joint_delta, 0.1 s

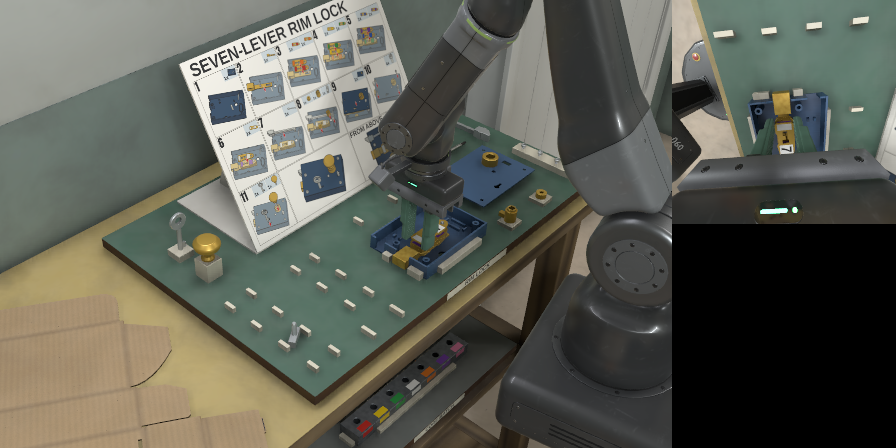R joints 1 34 118 -1 28 -78, 386 -72 879, 0 -1 -100, 98 -21 1, 27. Torso joints 480. Base. Camera -36 885 1694, 40 -68 -61, -85 -52 2

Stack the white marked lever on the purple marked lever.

R500511500505489495473 B500500500
